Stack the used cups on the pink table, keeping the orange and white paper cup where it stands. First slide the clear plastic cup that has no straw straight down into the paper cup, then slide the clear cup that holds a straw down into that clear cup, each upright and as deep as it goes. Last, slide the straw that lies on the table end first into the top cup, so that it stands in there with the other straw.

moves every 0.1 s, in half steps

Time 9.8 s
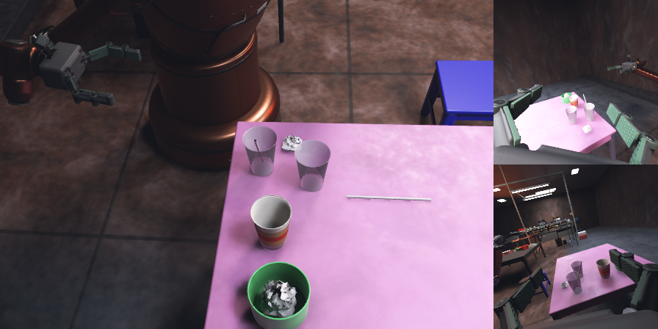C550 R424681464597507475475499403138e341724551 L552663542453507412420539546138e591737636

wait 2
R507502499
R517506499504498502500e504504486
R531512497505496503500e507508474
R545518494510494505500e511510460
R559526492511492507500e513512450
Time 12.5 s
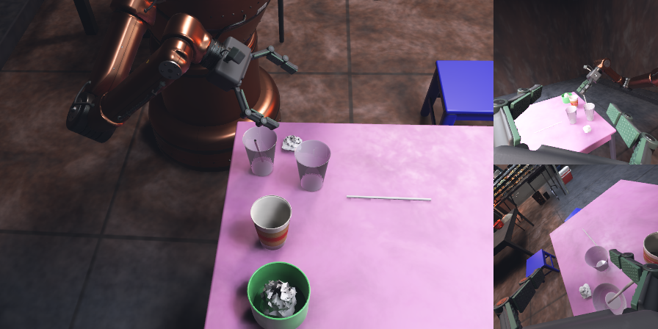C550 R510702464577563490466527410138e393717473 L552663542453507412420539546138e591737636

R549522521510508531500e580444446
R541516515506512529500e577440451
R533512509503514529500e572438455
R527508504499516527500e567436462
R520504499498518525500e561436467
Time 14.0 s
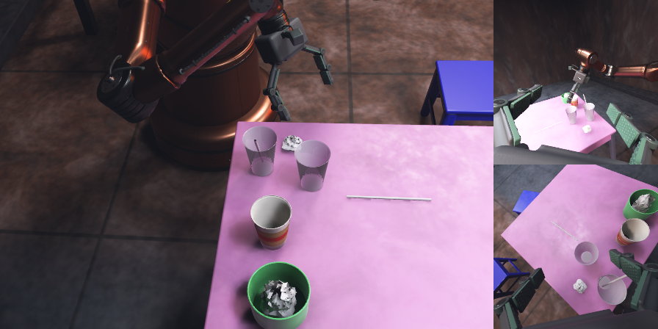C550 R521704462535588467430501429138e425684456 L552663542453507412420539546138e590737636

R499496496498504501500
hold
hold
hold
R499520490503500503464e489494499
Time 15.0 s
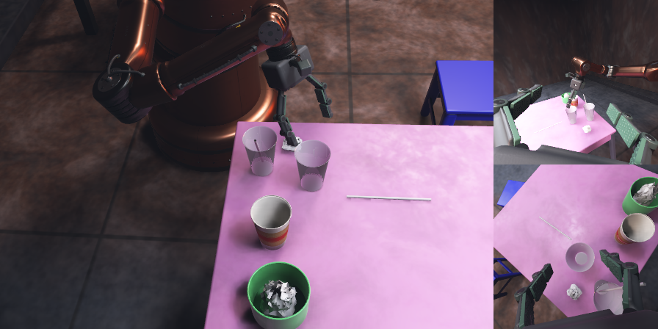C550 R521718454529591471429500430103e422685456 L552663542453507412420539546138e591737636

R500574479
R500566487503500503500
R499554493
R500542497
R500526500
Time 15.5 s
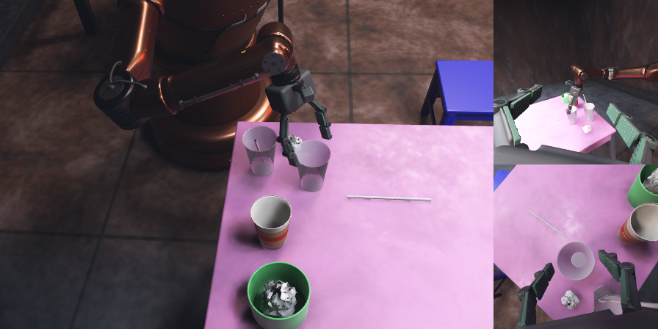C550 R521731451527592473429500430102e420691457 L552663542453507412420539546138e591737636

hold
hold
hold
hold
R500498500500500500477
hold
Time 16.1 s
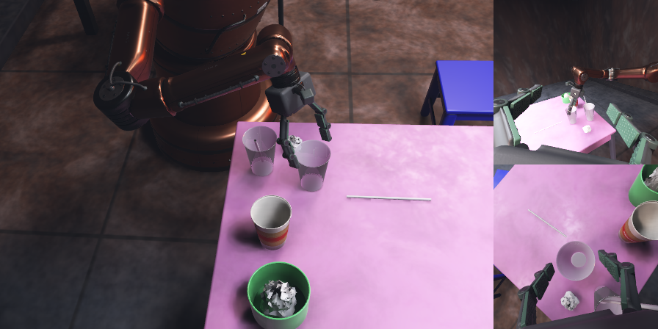C550 R521732451527592473429500430099e420692457 L552663542453507412420539546138e591737636

hold
hold
hold
hold
hold
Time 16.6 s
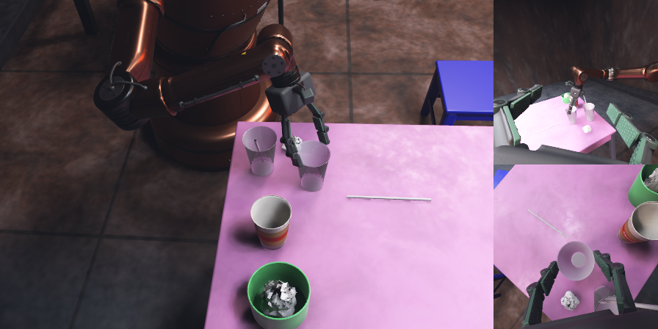C550 R521732451527592473429500430082e420691457 L552663542453507412420539546138e591737636

hold
hold
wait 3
R499484498
R498466494
R491440484500502500500
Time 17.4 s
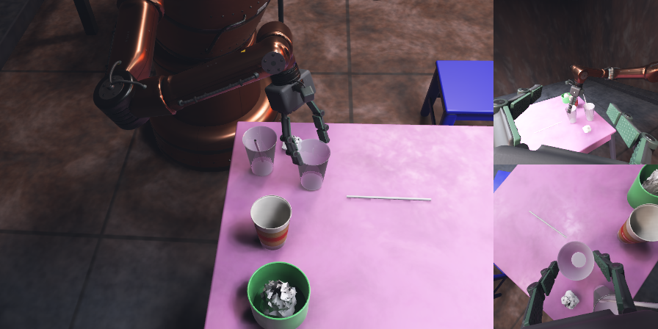C550 R521729451527592473429500430081e420691457 L552663542453507412420539546138e591737636

R482422473500506500500
R472408458500508500500
R463400447500510500500
R457400437500510500500
R452406428500512500500
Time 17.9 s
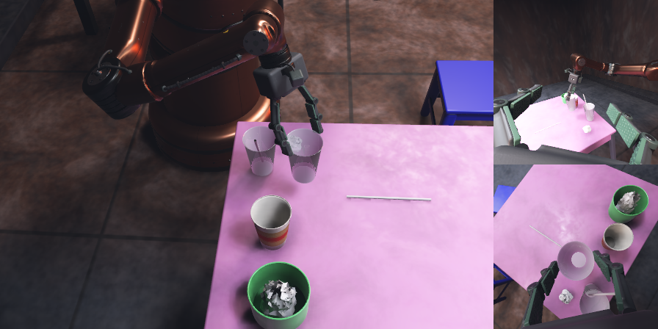C550 R515709441525592471425500434081e418681456 L552663542453507412420539546138e590737636

R447422419500514500500
R442440410500516500500
R440462407498516501500
R440480410497516500500
R447492419497514500500
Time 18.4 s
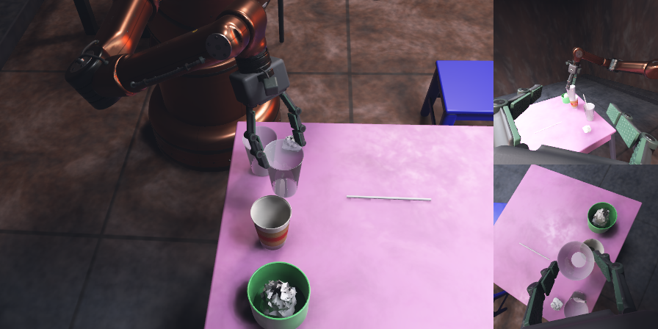C550 R503699422522592469418500443081e411674457 L552663542453507412420539546138e590737636

R452498428499512498500
R461504441500510500500
R469506453500508500500
R481504471498506501500
hold
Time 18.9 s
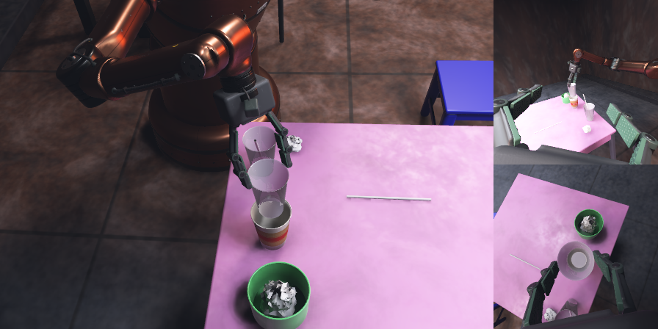C550 R496700411520592468414500448081e407673457 L552663542453507412420539546138e591737636

hold
hold
R500500503
hold
R500514503
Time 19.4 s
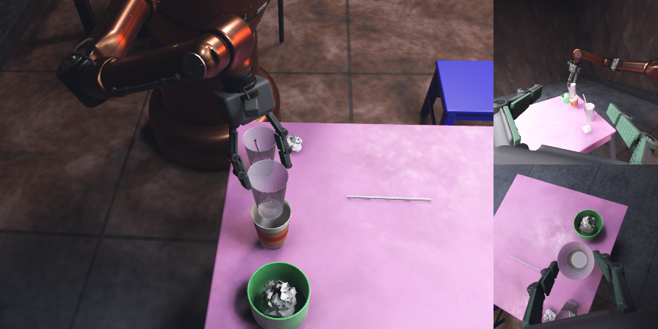C550 R496700411520592467414500449081e407673457 L552663542453507412420539546138e591737636

R501538502
R501566502
R501586502
R500592503
R500588503
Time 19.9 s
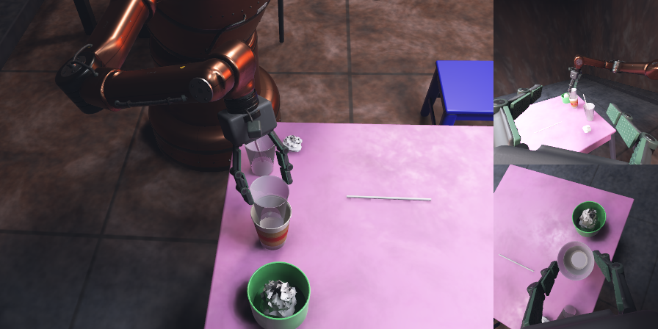C550 R496715412519592467414500449081e404678458 L552663542453507412420539546138e591737636

R500578500
R500566500
R500552500
R498540501
R500524500
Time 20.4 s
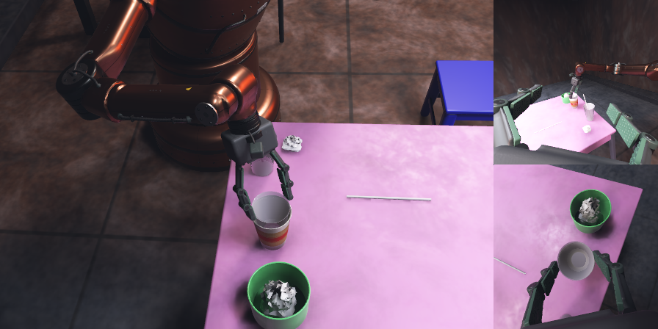C550 R496728411520592467414500449081e402683459 L552663542453507412420539546138e591737636

R498512501
hold
hold
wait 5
R500498500500500500521
hold
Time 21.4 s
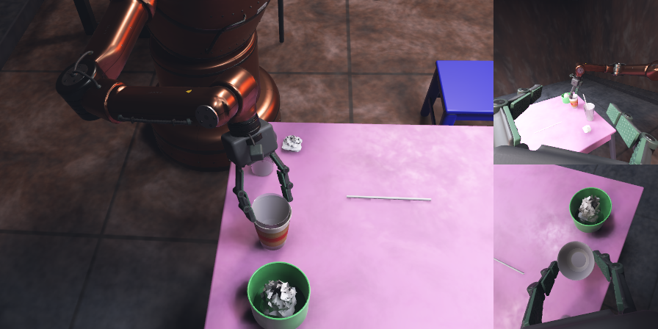C550 R496729412520592467414500449082e402684459 L552663542453507412420539546138e591737636

hold
hold
hold
hold
R500486503
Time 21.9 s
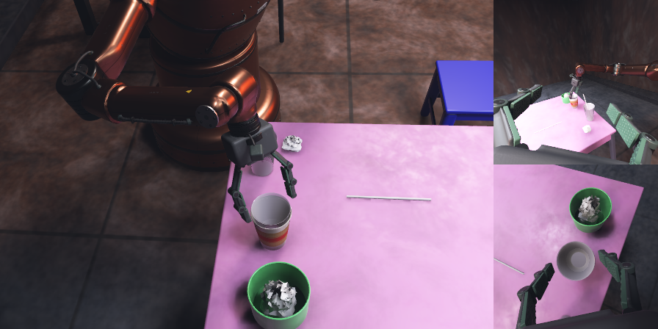C550 R496729411519592467414500449102e402684459 L552663542453507412420539546138e591737636

R498464507
R497438521500498500500
R494424542500496500500
R493420566
R493422585500494500500
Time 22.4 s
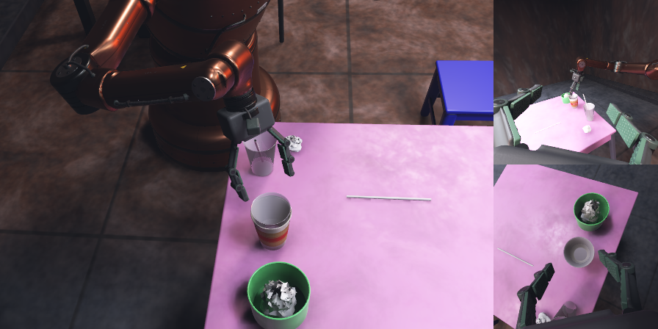C550 R495716419520592467415500447103e401679459 L552663542453507412420539546138e591737636

R489432598501494502500
R489444608503492500500
R489458614503492500500
R490474618503492500500
R487488615501492502500
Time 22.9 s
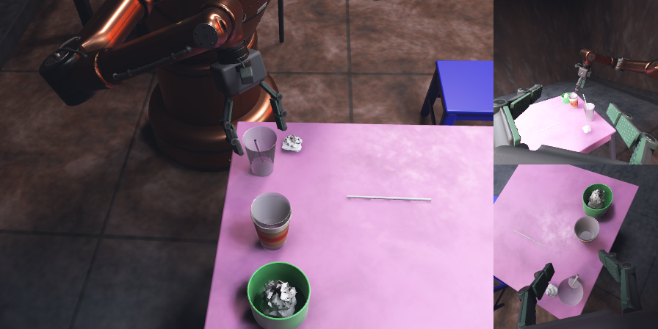C550 R493706442522592468418500443102e397673460 L552663542453507412420539546138e590737636

R488496610504492502500
R489500598504494502500
R491500589504494502500
R492502575
R495506562503496500500
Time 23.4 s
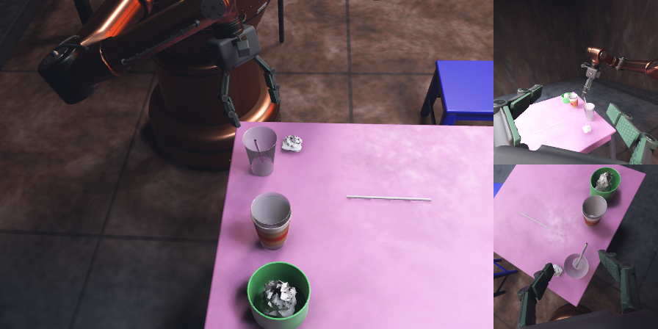C550 R491706461523593470421500439102e396672460 L552663542453507412420539546138e591737636

R496510542
hold
R499504508500498500500
R500500503
hold
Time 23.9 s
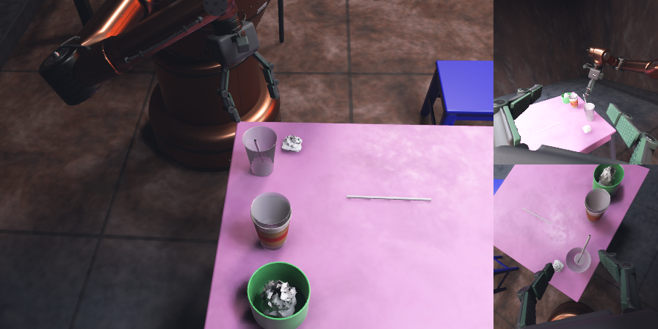C550 R491707465523593471421500438102e397673460 L552663542453507412420539546138e591737636

hold
R500526500
R500554500
R500582503
R501590502
R500586503
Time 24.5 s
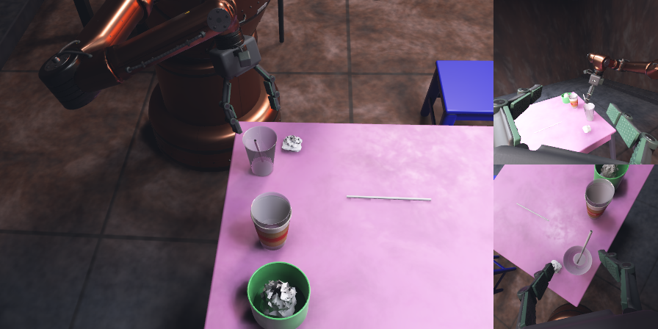C550 R491718466523593471421500438102e395677461 L552663542453507412420539546138e591737636

R500578500
R500564500
R498550501
R498530501
R498514501
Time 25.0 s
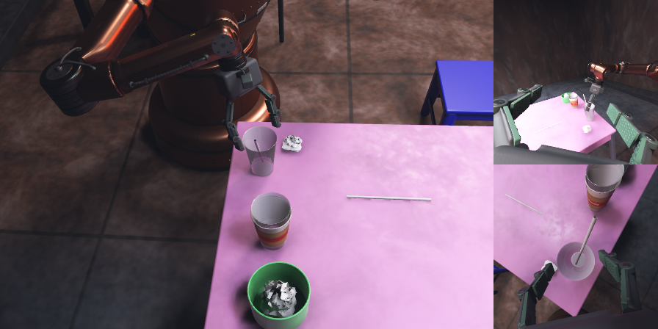C550 R491732466523593471421500438103e392683462 L552663542453507412420539546138e591737636

hold
hold
hold
R500498500500500500477
hold
hold
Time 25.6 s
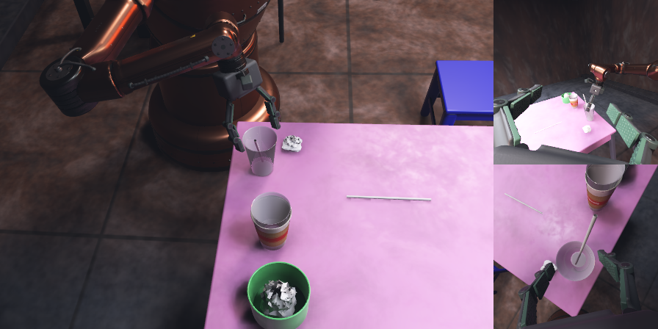C550 R491732466523593471421500438097e392683462 L552663542453507412420539546138e591737636

hold
hold
hold
hold
hold
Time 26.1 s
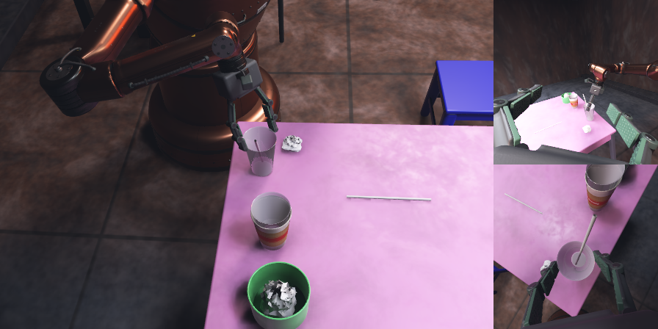C550 R491732466523593471421500438082e392683462 L552663542453507412420539546138e591737636

hold
hold
hold
R502484499
R502464496
R504440483500502500500
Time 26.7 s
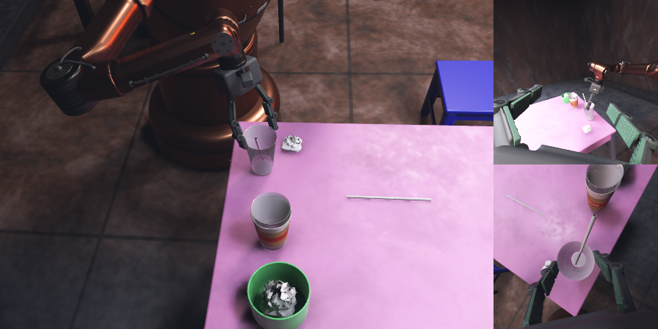C550 R491729465523593471421500438081e393682462 L552663542453507412420539546138e591737636

R504424471500504500500
R504412452500506500500
R505406438500508500500
R506400427500510500500
R508402423500510500500
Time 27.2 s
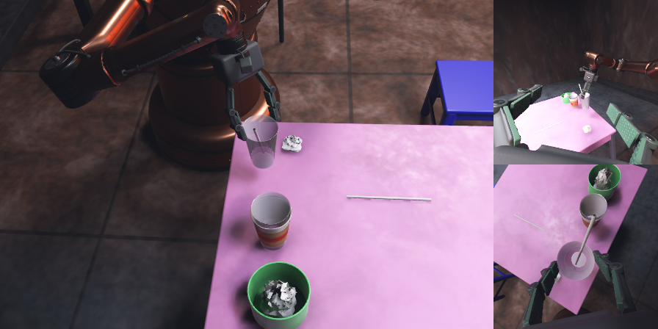C550 R492710454521593470418500442081e396676461 L552663542453507412420539546138e591737636

R509412414500512500500
R510424406500512500500
R510444394498514501500
R511460389497514500500
R509478390497514500500
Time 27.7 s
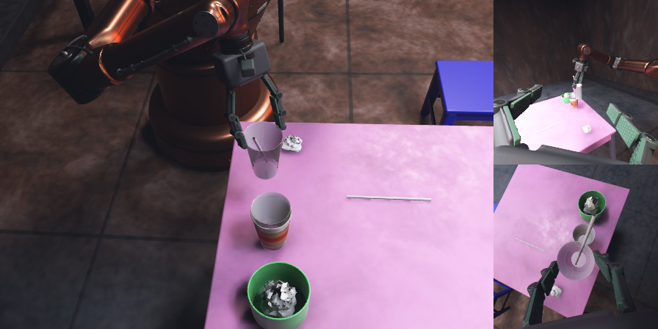C550 R494696432518593469413500450081e403671458 L552663542453507412420539546138e591737636

R509490396497514500500
R508498407497512500500
R510502419497510500500
R506504432497508500500
R506508448497506500500
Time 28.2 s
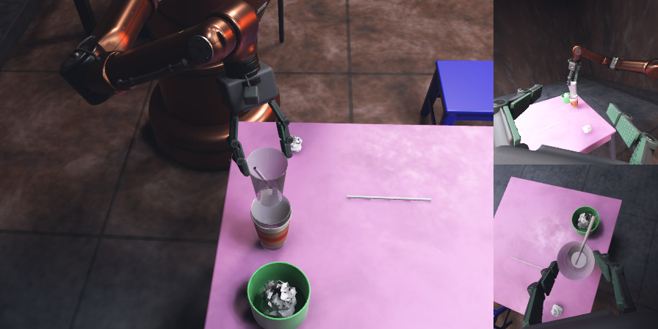C550 R496696414516593468410500457081e409671457 L552663542453507412420539546138e591737636

R503506469
R501504486
R499500496499502498500
R500500500
hold
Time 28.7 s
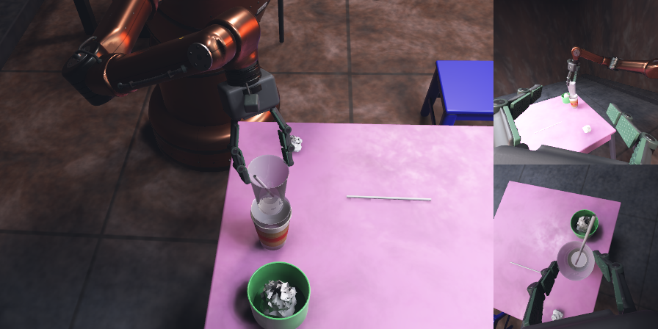C550 R496697411516593467409500458081e410671457 L552663542453507412420539546138e591737636

R501504502
R500524503
R500552503
R500574503
R501582502
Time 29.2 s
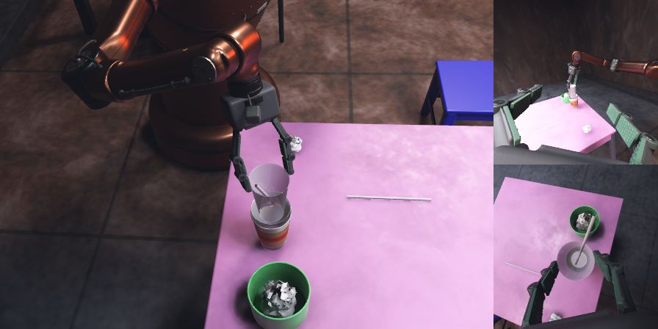C550 R496706411515593467409500458081e409674457 L552663542453507412420539546138e591737636

R501578502
R500568503
R498554501
R500538500
R500522500
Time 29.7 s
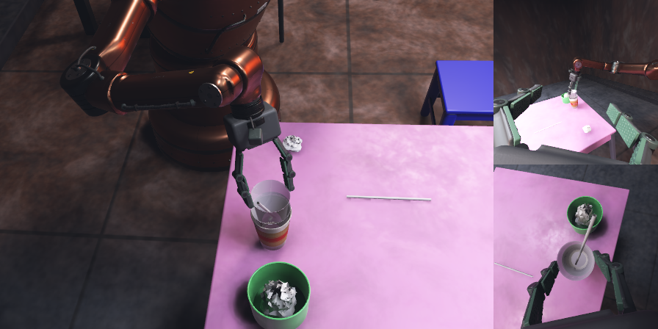C550 R497719412515593467409500458081e406679458 L552663542453507412420539546138e591737636

hold
hold
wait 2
R498502501
R500504500
R500506500
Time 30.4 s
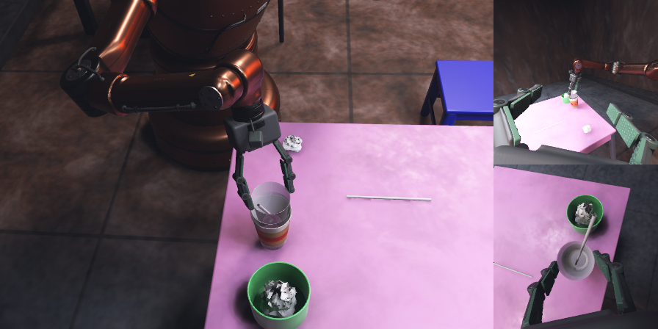C550 R497720412516593467409500458081e406680458 L552663542453507412420539546138e591737636

R500506500
R498506501
R498506501
R500506500
R500506500
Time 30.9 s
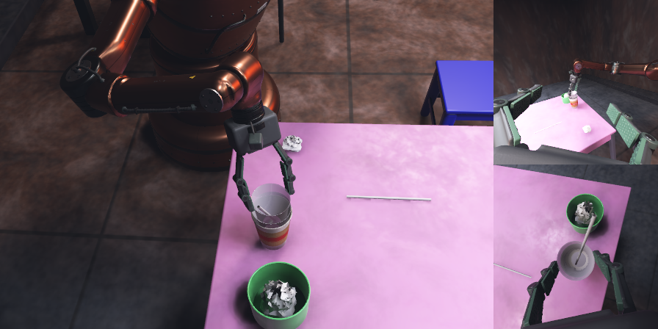C550 R497721412516593467409500458081e406681458 L552663542453507412420539546138e591737636

R500508500
R498498501
hold
hold
hold
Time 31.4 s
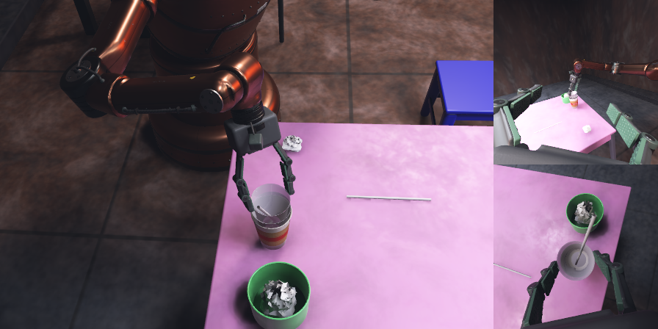C550 R496721412516593467409500458081e406681458 L552663542453507412420539546138e591737636

hold
R500498500
R500498500500500500517
hold
hold
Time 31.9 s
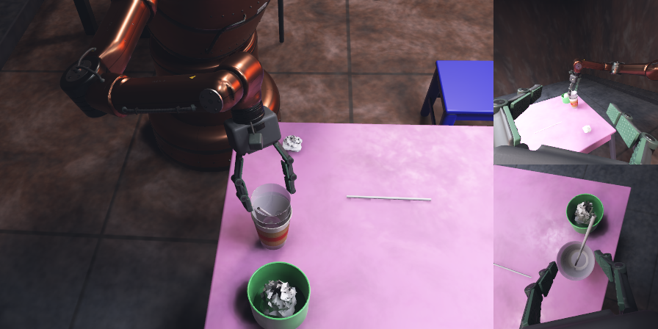C550 R497721412516593467409500458091e406681458 L552663542453507412420539546138e591737636

R501500502
hold
hold
R505492503500498500500
R521474509500492500500
R542458522500484500500
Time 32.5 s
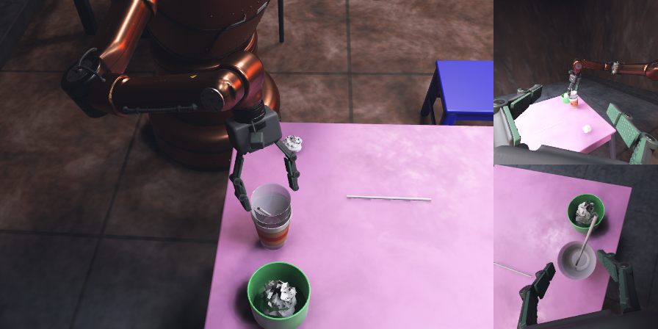C550 R498720412516593467410500457098e407680458 L552663542453507412420539546138e591737636

R566456544500474500500
R581466565498468501500
R591482580498462501500
R596492586500460500500
R602496587500458500500
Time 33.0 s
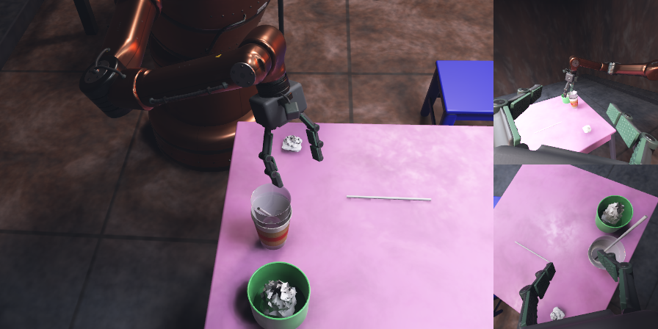C550 R514714425523593471422500438098e418680456 L552663542453507412420539546138e591737636

R608498579500456500500
R618498563499456498500
R624500542500454497500
R629500520502456499500
R632500501500456500500
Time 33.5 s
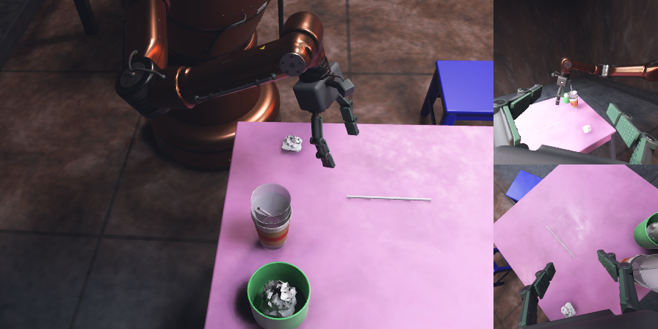C550 R539714437531593480446500416098e437682456 L552663542453507412420539546138e591737636

R633498484499458498500
R631504476499458498500
R626514472499460498500
R617534477499462498500
R599556490497468497500
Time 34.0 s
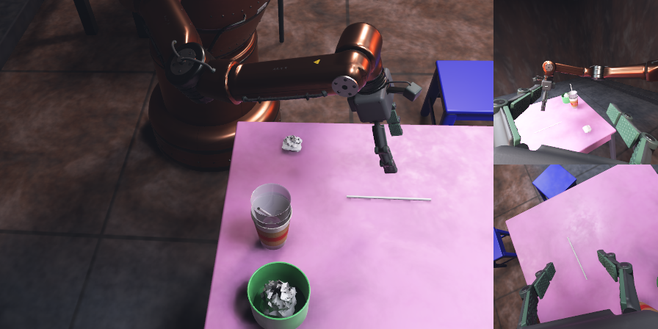C550 R567716433534594491474501403098e464678463 L552663542453507412420539546138e591737636

R578572500497474497500
R559576505497480497500
R544572505497486497500
R528564505499492498500
R517552504499496498500
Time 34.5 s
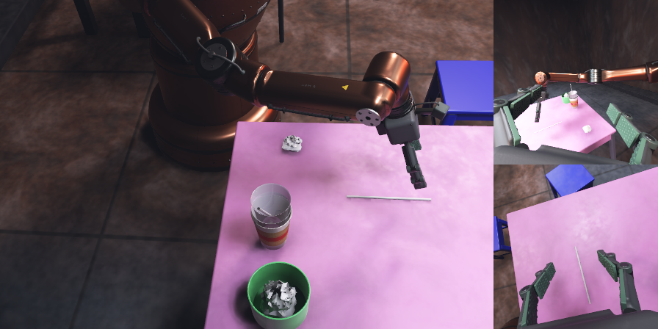C550 R580731434536593496489500401098e476682469 L552663542453507412420539546138e591737636

R507530502
R503512500499498498500
hold
hold
hold
R496524501500502500460
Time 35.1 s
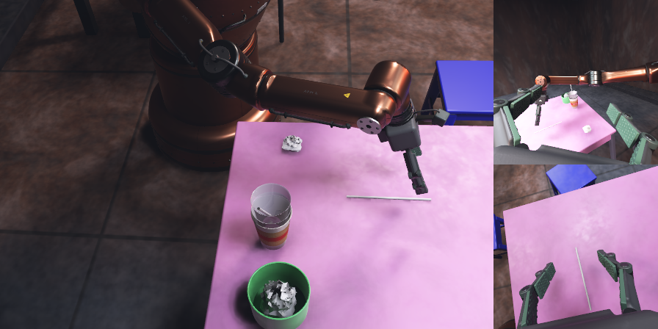C550 R581735434537593496491500400098e477684470 L552663542453507412420539546138e591737636

R493550501500502500460
R490576501500502500460
R492582499502500499460
R493574501502500499460
R494564500500500500460
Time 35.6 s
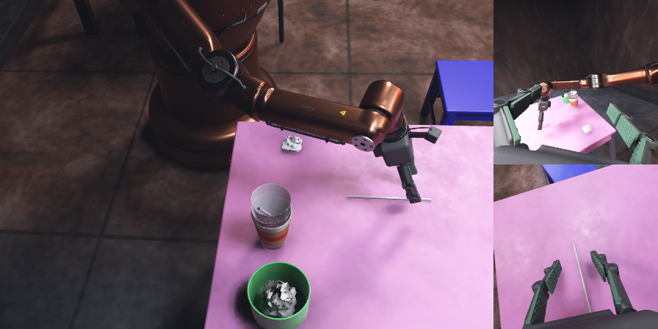C550 R579748434537593496490500401066e475691470 L552663542453507412420539546138e591737636

R497550500500500500460
R500536500500500500464
R500522500
hold
hold
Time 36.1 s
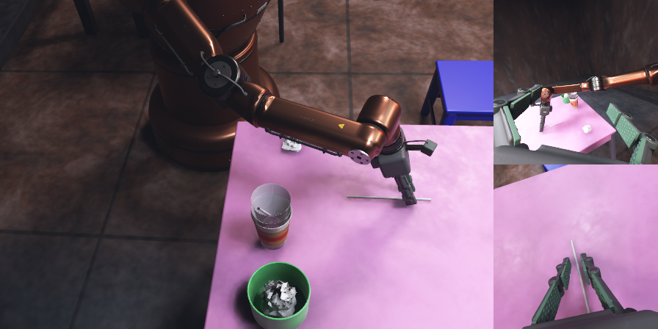C550 R579756434537593497490500401021e475695471 L552663542453507412420539546138e591737636

hold
hold
R500502500
R500504500
R500506500
R498508501
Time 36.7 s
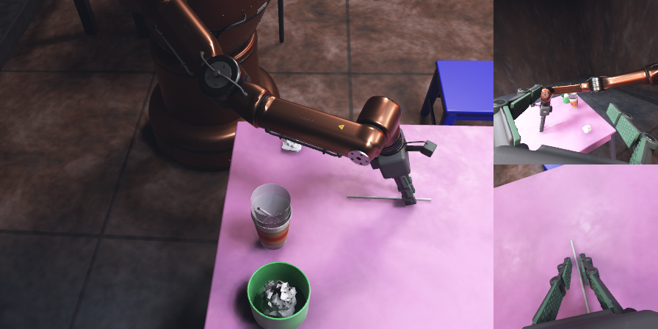C550 R579757434537593497490500401021e475695472 L552663542453507412420539546138e591737636

R498508501
R498508501
R500500500
hold
hold
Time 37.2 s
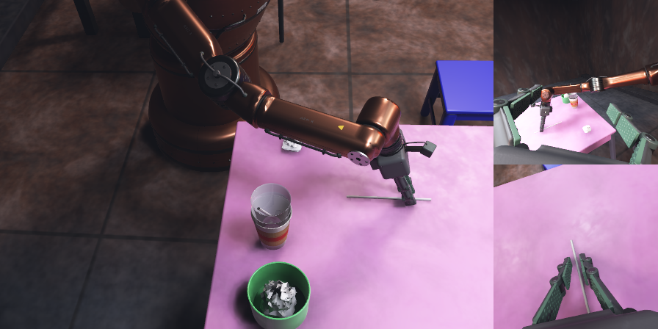C550 R579757434537593496490500401021e475695472 L552663542453507412420539546138e590737636

hold
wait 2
R500500500500500500487
hold
hold
R500498503
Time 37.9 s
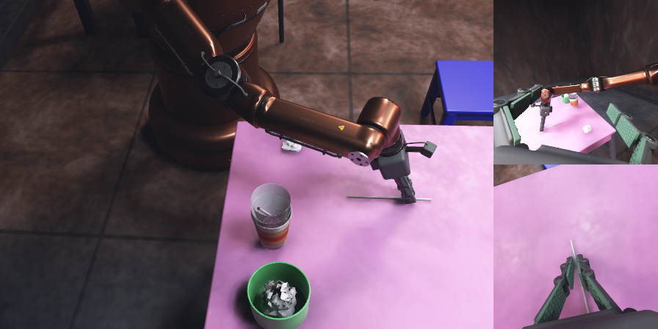C550 R579758434537593496490500401006e476695472 L552663542453507412420539546138e591737636

hold
hold
hold
R499478498499500498500
R496456498499502496500
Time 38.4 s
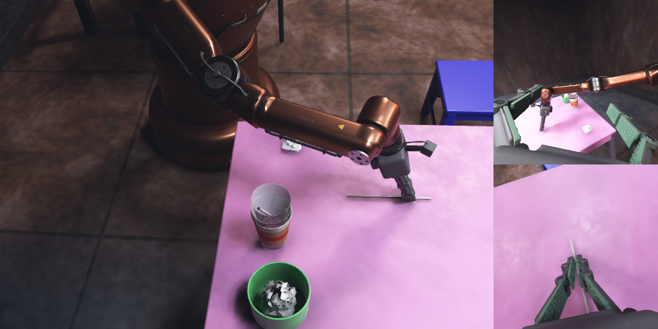C550 R579756434537593496490500401005e475695472 L552663542453507412420539546138e591737636

R490424495497504490500
R479406491493506482500
R462398485490508472500
R446398480489510465500
R434402477488512458500
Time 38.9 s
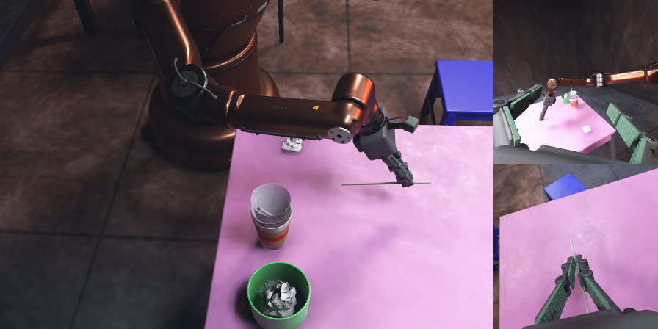C550 R572737431552585488483496401005e459694463 L552663542452507412420539546138e590737636

R431406474487512456500
R430410476487512456500
R430410473487512456500e369520490
R431410474487512456500
R430410473484512456500
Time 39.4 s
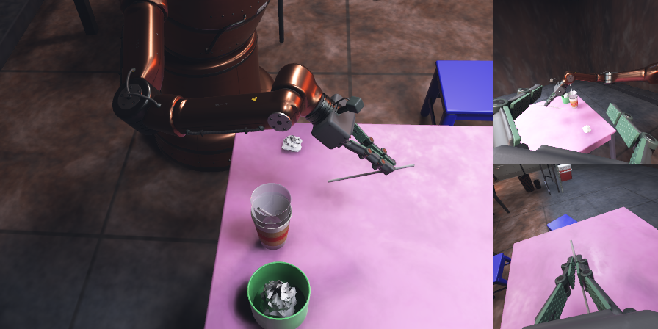C550 R558717426574562474472493404005e429698459 L552663542452507412420539546138e590737636

R431410474484512456500
R430410473484512456500
R431410474487512456500
R430410473487512456500
R428410474484512456500
